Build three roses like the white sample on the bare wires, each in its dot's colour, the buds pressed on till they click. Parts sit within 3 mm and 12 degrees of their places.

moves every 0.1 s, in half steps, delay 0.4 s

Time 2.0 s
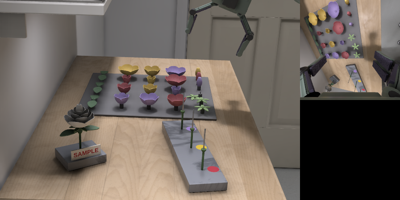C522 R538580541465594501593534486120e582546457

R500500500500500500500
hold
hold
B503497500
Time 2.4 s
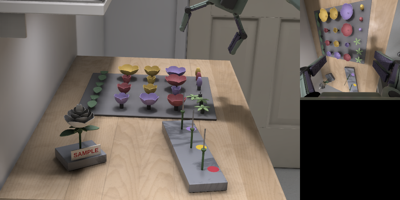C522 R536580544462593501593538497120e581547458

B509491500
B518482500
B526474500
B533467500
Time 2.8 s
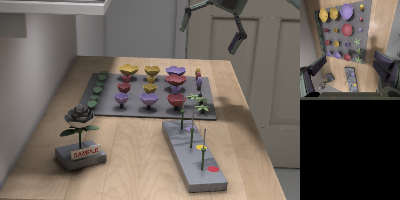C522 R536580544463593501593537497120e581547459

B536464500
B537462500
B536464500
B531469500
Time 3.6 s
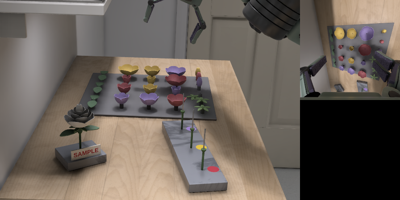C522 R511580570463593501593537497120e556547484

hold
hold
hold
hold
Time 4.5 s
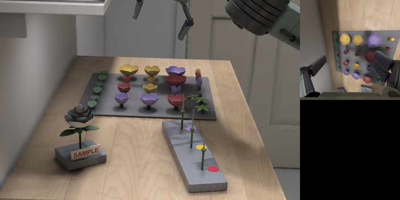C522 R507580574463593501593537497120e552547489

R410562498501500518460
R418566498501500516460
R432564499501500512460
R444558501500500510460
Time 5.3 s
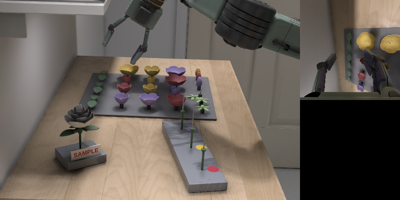C522 R479598574449586501586551497068e546557491

R500500500
hold
hold
hold
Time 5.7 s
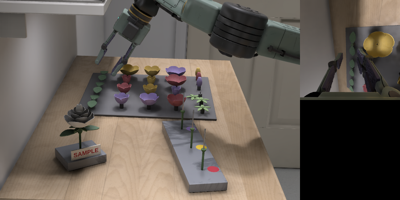C522 R474605574447585501585553497036e545560492

hold
R490516502499502488500
R482532505501502476500
R480534505501500472500
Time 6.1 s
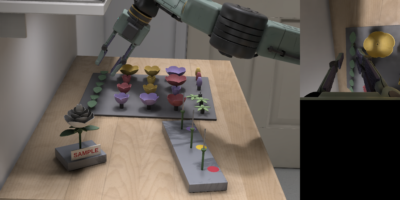C522 R474605574447585501585553497037e545560491

R488524507499500472500
R495514512499500470500
R499512516498500468500
R501510518498500468500
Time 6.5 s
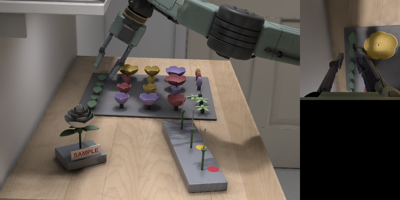C522 R471609574457590502590543497036e542564496

R501508518498500468500
R501508516499500470500
R501508512499500472500
R500504506499500484500
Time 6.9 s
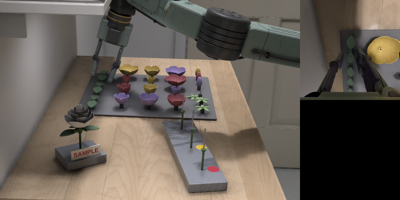C522 R470612577478598501598522496037e537566507

hold
hold
R500500500498500500479
hold
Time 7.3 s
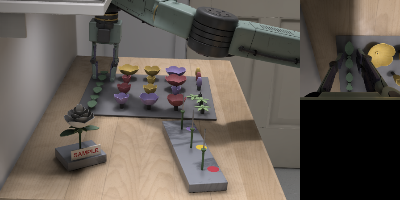C522 R470614580500600501600500496036e535568518

hold
hold
hold
hold
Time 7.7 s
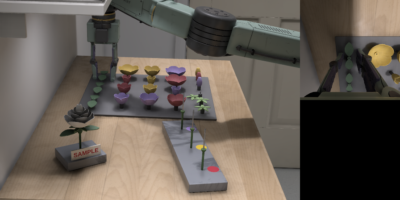C522 R470614580500600500600500496034e535568519

hold
hold
R500494500
R500490500500500502500
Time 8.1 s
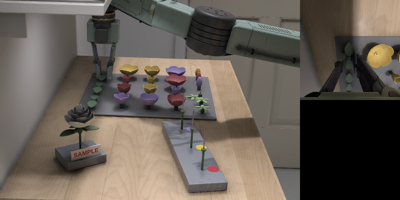C522 R470614580500600500600500496017e535568519

R502492500501500516500
R504496498501500530500
R506496498502500538500
R506494500502500538500
R506490502502500538500
R506484500504500536500e518490453
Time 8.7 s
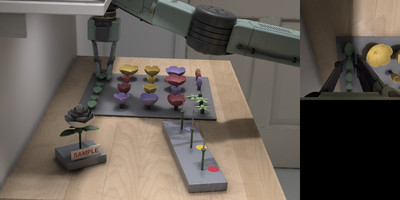C522 R471613580493600500600507496017e536566513

R508478500504500536500e518486459
R512470499502500532500e518482465
R524454499501500520500
R534444492500500508500
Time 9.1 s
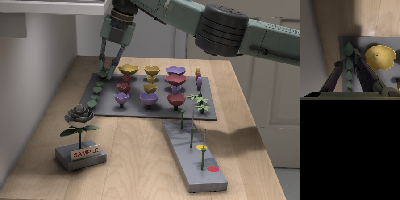C522 R472611580465594501594535496017e540563501

R538452464502498496500
R541466432501496488500
R544474414501496484500
R544474410501494482500
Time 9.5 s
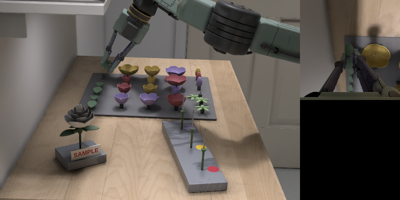C522 R476603580448585502585552497017e544557495

R544474408501494480500
R546474408501494480500
R546474408501494480500
R546474408501494482500
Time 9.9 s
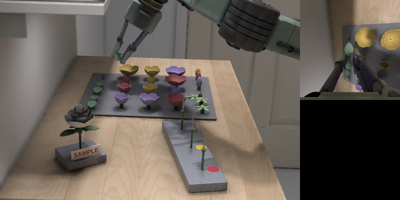C522 R485595566454589502589546500017e552555482

R544474408501496482500e548508450
R545474404501494480500
R545478404501494480500
R545482406499494480500
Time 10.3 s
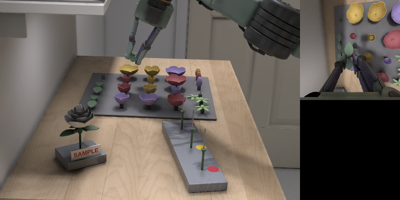C522 R494590546466594501594534504017e563554470

R545488406499494480500
R545494406501494480500e560492465
R545502406501494480500e570484467
R545510406499494482500e565492471
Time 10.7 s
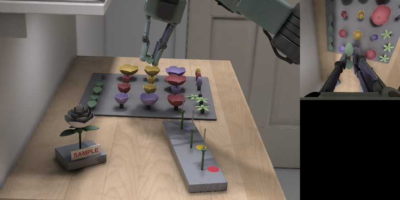C522 R504585527478598501597522508017e574555460

R542516418499496484500e555500475
R533522432499496486500e551488484
R522528453498496490500e539492488
R513532475e520502493
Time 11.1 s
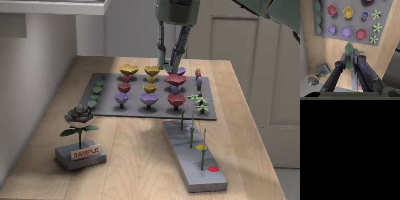C522 R514584507491600501599509513017e588554453

R506524490500500498500
hold
hold
hold
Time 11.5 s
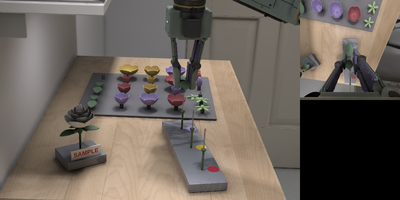C522 R520589494499600500599501515017e596554450

R498502500
R498506500
R498510502
R498510502
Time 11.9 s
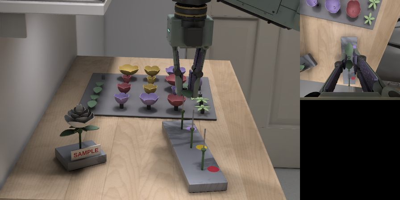C522 R521591493500600500599500515017e596554449

R500510500
R500510500
R500516500
R500522500
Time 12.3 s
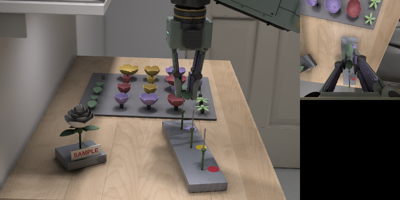C522 R520593494500600500599500515017e596555449

R500526500
R500526500
R500526500
R500526500
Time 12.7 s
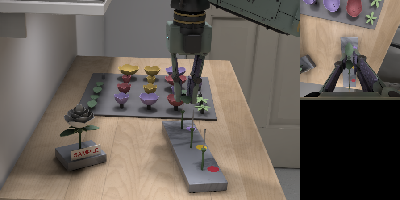C522 R520596494500600500599500515017e596556449

R500518500
R500508500
hold
hold
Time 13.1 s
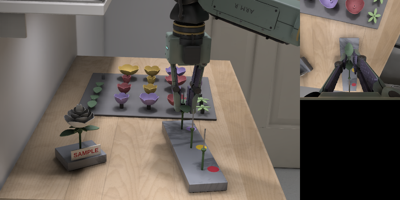C522 R520602494500600500599500515017e596559448

hold
R500500500500500500519
hold
hold
hold
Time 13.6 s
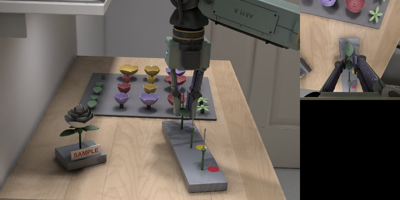C522 R520603494500600500599500515017e596560447

hold
hold
R500484500
R500458500
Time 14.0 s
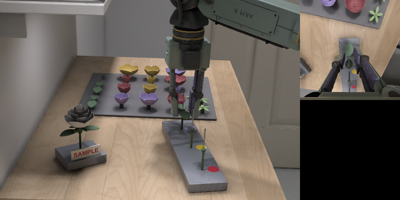C522 R520603494500600500599500515036e596560447

R498430504
R492410510500500502500
R478420533500502508500
R459454562499506516500
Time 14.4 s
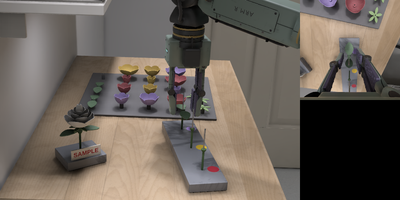C522 R520599494500600500599500515036e596558448

R444488583499508520500
R438504593499508524500
R438512593499508524500
R440518591499508524500
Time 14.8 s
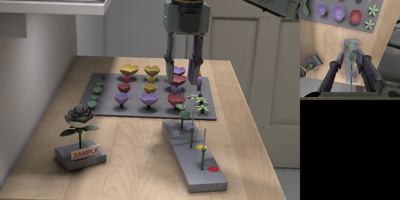C522 R516584500494600500599506514036e591550453

R438524589501508524500e435528527
R438528589501508524500e431536529
R438532591499508524500e436526535
R440532591497508526500
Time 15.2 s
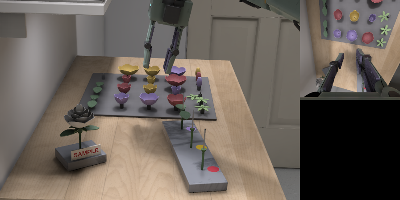C522 R503585520478597500597522508036e580549459

R440532591499508526500
R442532585499506524500
R443536573499506520500
R449540557499504516500
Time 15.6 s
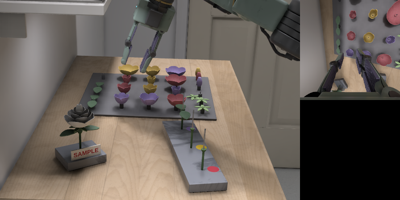C522 R490591539461592501592539502036e566554467

R456544532498502510500
R465544514500502506500
R476534503
hold
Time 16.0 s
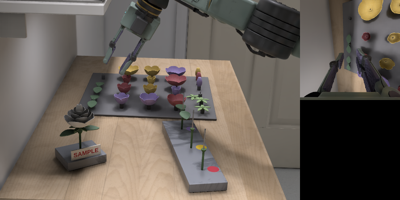C522 R478598554449586501586551498036e556556476

hold
hold
hold
R488518501499500488500
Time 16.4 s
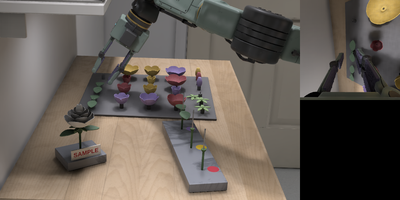C522 R473605556447585502585553497036e553559478

R480534501499500476500
R480536501499500470500
R490524500499500472500
R496514498499500470500
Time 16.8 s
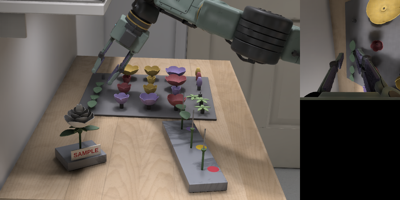C522 R472606556449586502586551497036e552560479

R498510500498500468500
R500508500498500468500
R502508500498500468500
R500508500499500470500
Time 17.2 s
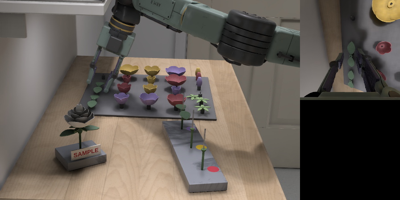C522 R470612556470595501595530497036e546563487

R498506502499500474500
R500504500499500484500
hold
hold
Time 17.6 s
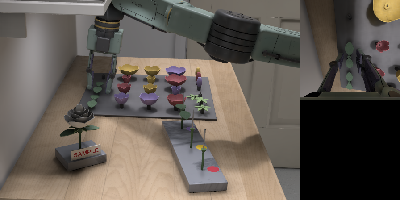C522 R469613556493600500600507496036e541565497

R500500500500498500480
hold
hold
hold
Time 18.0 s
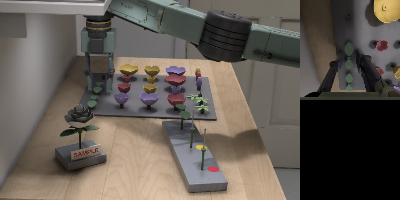C522 R470614556500600500600500496036e539565500

hold
hold
hold
hold
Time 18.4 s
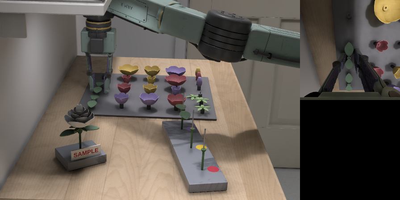C522 R470614556500600500600500497017e539565500

R500494500
R500490500500500502500
R502492500499500516500
R504498500499500530500
R506496500502500536500
R506494500502500538500
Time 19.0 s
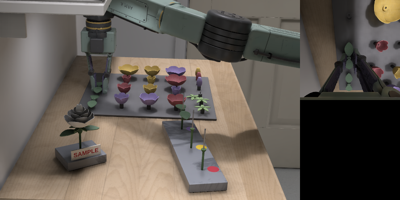C522 R469613556500600500600500497017e540565500

R506490500502500538500
R506484500502502536500
R508476500502502536500
R512468499504500532500
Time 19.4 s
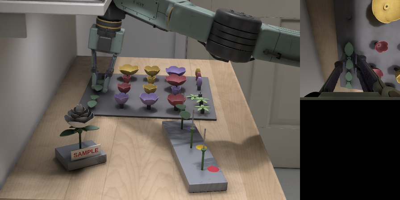C522 R470612556479598500598521497017e546562489

R524454499503500522500
R534446494
R540450466500498496500
R543464434501496488500
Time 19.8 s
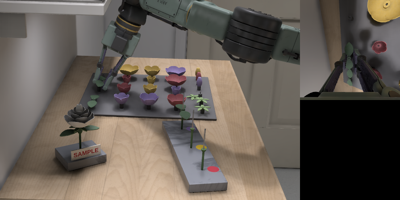C522 R472608556453589501588547497017e552559480

R546472418503496484500e550500448
R550472409503494482500e554502447
R550470409501494480500e554498453
R548470410501494480500
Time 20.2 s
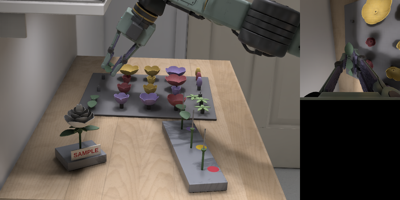C522 R480598551449586502586551498017e560554473

R548470410501494480500
R550472409501494482500
R550474411501494482500
R550476407501494480500
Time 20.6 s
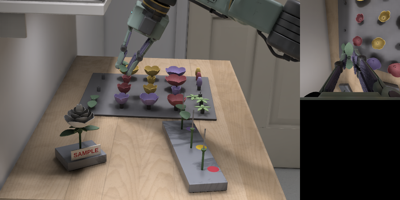C522 R490592533460592502592540502017e572554462

R550482407501494480500
R551486405501494480500
R552494407499494480500
R551500405499494480500
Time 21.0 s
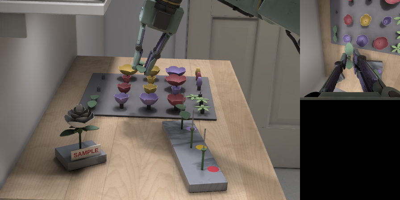C522 R500586514471596501596528507017e584553455

R552506407499494480500
R550510407499494480500
R544516422499496484500e548492490
R537522434499496486500e546486494
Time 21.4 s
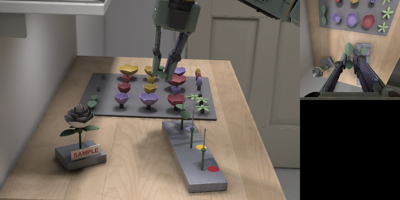C522 R511583495485599501598515511017e595554450

R526528455e530496495
R515532473500498494500e516508493
R506522490
R502508498
